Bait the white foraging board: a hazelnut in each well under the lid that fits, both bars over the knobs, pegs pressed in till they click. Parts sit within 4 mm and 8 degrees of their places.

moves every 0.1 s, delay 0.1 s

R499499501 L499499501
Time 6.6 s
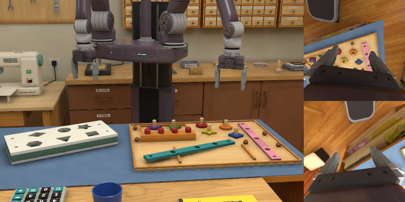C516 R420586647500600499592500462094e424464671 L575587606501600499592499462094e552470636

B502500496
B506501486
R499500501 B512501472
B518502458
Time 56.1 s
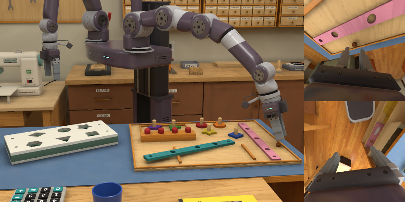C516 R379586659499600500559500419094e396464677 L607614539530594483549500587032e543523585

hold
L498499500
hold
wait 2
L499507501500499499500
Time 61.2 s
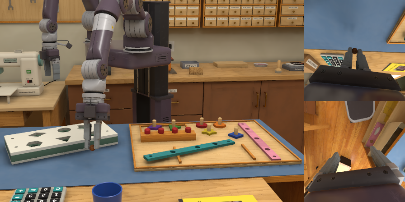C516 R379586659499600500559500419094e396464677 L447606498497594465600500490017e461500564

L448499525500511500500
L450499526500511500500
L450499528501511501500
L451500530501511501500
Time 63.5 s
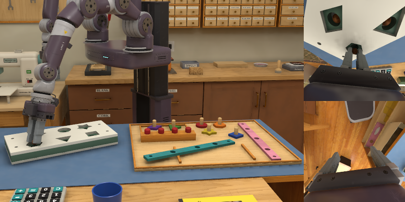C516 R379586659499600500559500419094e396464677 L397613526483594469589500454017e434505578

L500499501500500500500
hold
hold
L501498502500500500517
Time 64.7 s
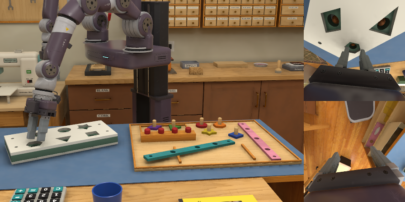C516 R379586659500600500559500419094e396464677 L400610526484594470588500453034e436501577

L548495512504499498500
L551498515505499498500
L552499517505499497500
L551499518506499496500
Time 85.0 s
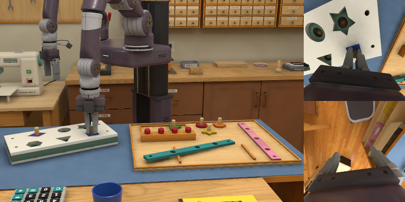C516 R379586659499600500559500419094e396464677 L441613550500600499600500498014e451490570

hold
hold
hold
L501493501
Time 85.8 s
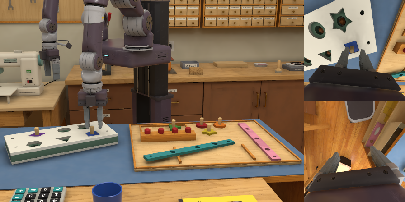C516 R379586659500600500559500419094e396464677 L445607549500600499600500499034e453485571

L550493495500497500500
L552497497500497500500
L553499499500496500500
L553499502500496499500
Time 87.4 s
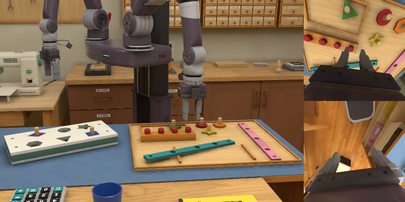C516 R379586659500600500559500419094e396464677 L534605563499600499598501519034e519482581

L539507525500497499500
L530511520501498499500
L518515513501499499500
L508513506
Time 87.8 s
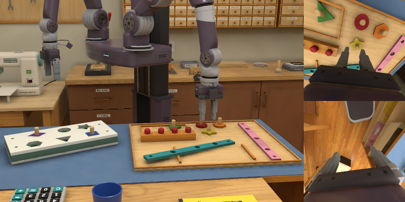C516 R379586659499600500559500419094e396464677 L549609572500600499598500522034e531485588

L502506502500499499500
hold
hold
hold
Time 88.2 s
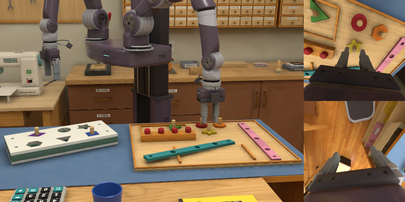C516 R379586659499600500559500419094e396464677 L550612573501600499597500523034e533489589

L500499501
L500501501
L500509501
L499517501
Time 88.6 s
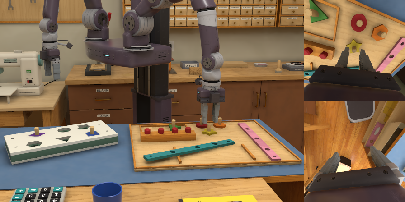C516 R379586659499600500559500419094e396464677 L550613573501600499597499523034e533489588

L499517501
L500512501
L500505500
hold
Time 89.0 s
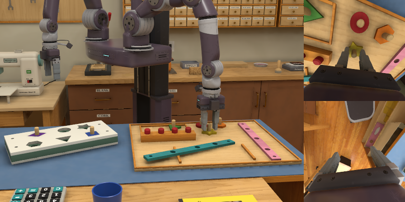C516 R379586659499600500559500419094e396464677 L551619573501600500597500523034e535495587

hold
hold
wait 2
L500499501500500500466
hold
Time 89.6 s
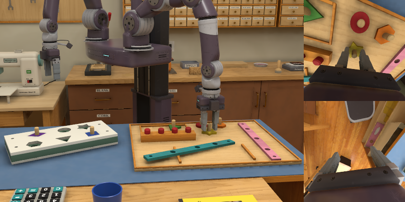C516 R379586659499600500559500419094e396464677 L550619573501600499597499523034e535495587

hold
hold
L499494501
L499485501
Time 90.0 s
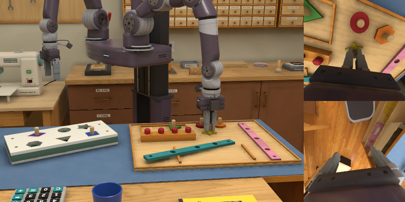C516 R379586659499600500559500419094e396464677 L550619573501600499597499523014e535495587

L497474499500501500500
L493464495500502500500
L483465488500503500500
L469475479500506501500
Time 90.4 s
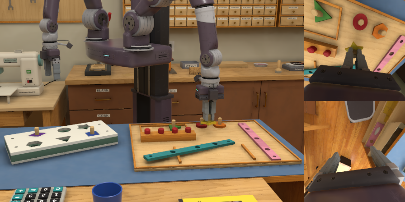C516 R379586659499600500559500419094e396464677 L548607571501600499598499521014e531486589

L459486474501508501500
L455493473500508501500
L452496474500508501500
L450498477500508501500
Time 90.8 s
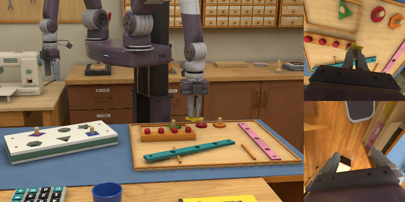C516 R379586659499600500559500419094e396464677 L531601560501600500599499510014e518479582

L450499480499508501500
L449499483499508501500
L447499487500508501500
L446500490500508501500
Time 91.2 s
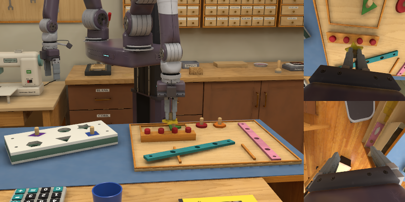C516 R379586659499600500559500419094e396464677 L509601551501600499600499498014e503478575

L446500494499508501500
L446500498499508501500
L446500502500508501500
L446499506500508501500
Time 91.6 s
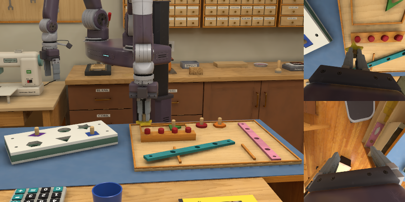C516 R379586659499600500559500419094e396464677 L485601549501600499599499487014e486478572

L446499510500508501500
L447499513500508501500
L448500516500508501500
L449500520500508501500
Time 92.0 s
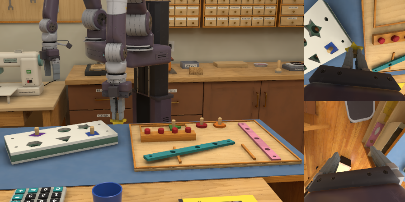C516 R379586659499600500559500419094e396464677 L462601553501600499597499475014e469477573

L451501523500508501500
L452502525501508501500
L455505525501508502500
L461510524500507502500
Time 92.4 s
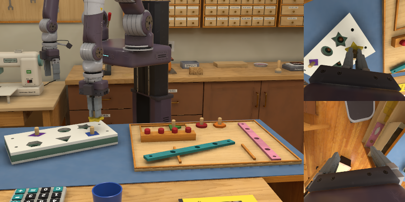C516 R379586659499600500559500419094e396464677 L441602562501600499593499464014e452478579

L473514519500505501500
L487517510
L496514504
L500507502
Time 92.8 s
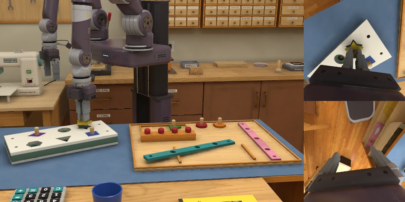C516 R379586659499600500559500419094e396464677 L431609568500600499591500458014e442483582

hold
hold
hold
L500500500
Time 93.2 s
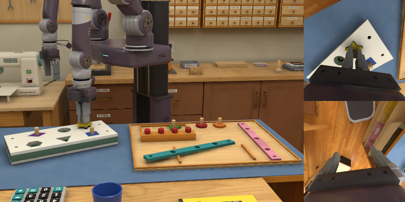C516 R379586659499600500559500419094e396464677 L431610569499600499591500458014e441484582

L500502500501501500500
L501504501
L501505501
L501506501
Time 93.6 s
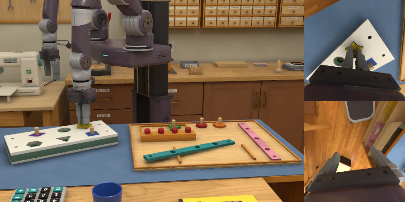C516 R379586659499600500559500419094e396464677 L431611568499600500591501458014e441486581

L500506501
L500503501
hold
hold
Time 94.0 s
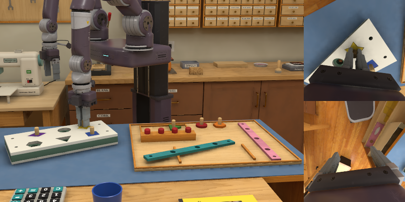C516 R379586659499600500559500419094e396464677 L431613568499600500591501457014e440488580

L501499501500500500520
hold
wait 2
L500498501
L501489500
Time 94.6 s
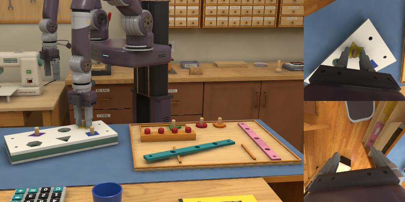C516 R379586659499600500559500419094e396464677 L431613568499600500591501457034e440488580

L506481499
L520481492499498500500
L535486485500496500500
L545492482500495500500
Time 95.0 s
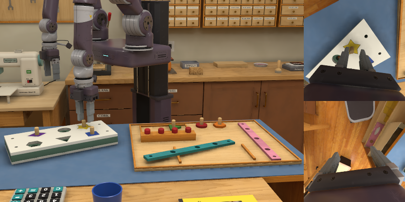C516 R379586659500600500559500419094e396464677 L434607567499600499591500458035e445482581

L550496481500494499500
L552498484500494499500
L553499488500494499500
L553499491500494499500
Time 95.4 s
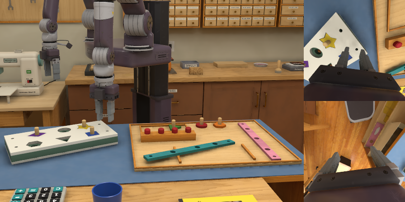C516 R379586659500600500559500419094e396464677 L455605559499600500594501466034e461480574

L554499494499495500500
L554499498499495500500
L555499502500494499500
L555499508500494499500
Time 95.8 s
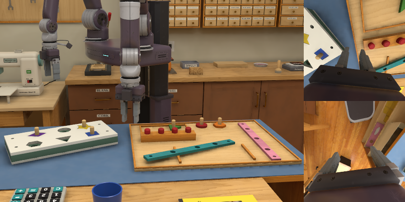C516 R379586659500600500559500419094e396464677 L478605555499600499597501474034e480480572

L553500512500495499500
L552500516500495499500
L551499520500494499500
L550499524500494499500
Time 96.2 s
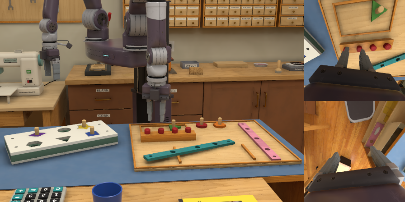C516 R379586659500600500559500419094e396464677 L502605559499600499598501482034e498480574

L548499527500494499500
L546499531500494499500
L544500533500495499500
L542501535500495499500
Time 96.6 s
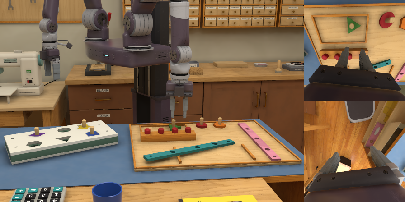C516 R379586659500600500559500419094e396464677 L523605570500600499600500491034e515479583

L539502537500494499500
L535505536500494500500
L529509533500495500500
L520513524
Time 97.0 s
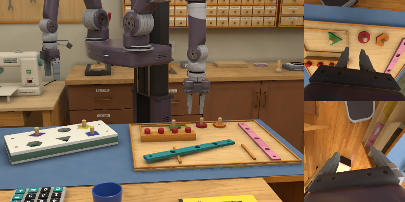C516 R379586659499600500559500419094e396464677 L540606585500600499600500499034e529481594

L510514514500499499500
L503510506
L500503502
hold
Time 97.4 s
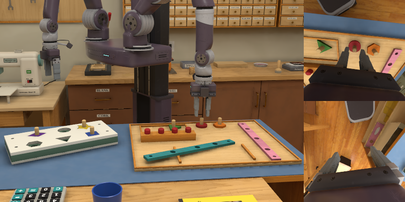C516 R379586659499600500559500419094e396464677 L546612592500600499600500501034e536486599

hold
hold
hold
hold
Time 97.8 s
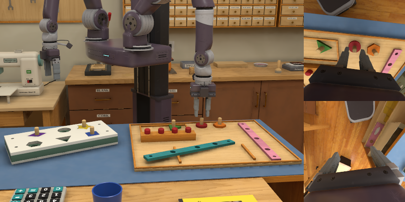C516 R379586659499600500559500419094e396464677 L546612592501600499600499501034e536486599

L499500500
hold
hold
hold
L500509501500499500500
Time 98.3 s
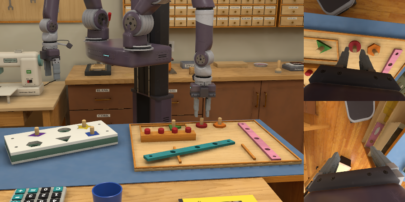C516 R379586659499600500559500419094e396464677 L546612592501600499600499501034e536486599

Re500500501 L500517501e513517492
L500517501
L500512501500500500500
L499506501
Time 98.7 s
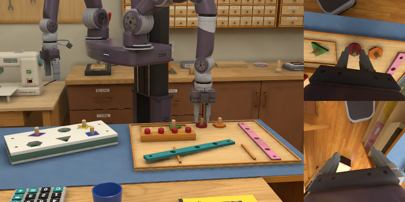C516 R379586659499600500559500419094e396464677 L546619592500600500600500502034e539491597

hold
hold
hold
L500499500500500500466
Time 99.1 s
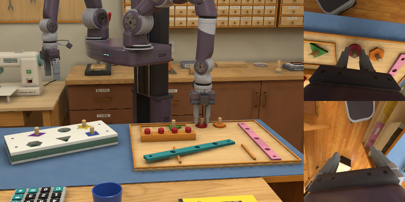C516 R379586659499600500559500419094e396464678 L546619592500600500600500502034e540493596

hold
hold
hold
L499498501
L499490501
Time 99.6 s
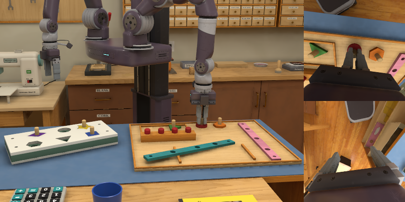C516 R379586659499600500559500419094e396464678 L546619592500600500600500502014e540493596

L499479500
L497469496e484473505
L492464490500501500500e477469503
L482470478e472475491
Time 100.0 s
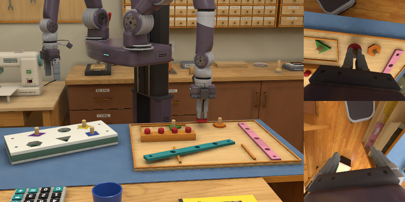C516 R379586659499600500559500419094e396464678 L545611591501600499600499502014e536485598

L473480466501502500500
L467489461500503501500
L464494460500503501500
L462498462
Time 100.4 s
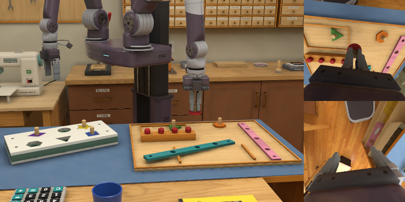C516 R379586659499600500559500419094e397464678 L537602581501600500600499500014e523477591

L460499464499502501500
L458499466499503501500
L456499469
L454500471499502501500
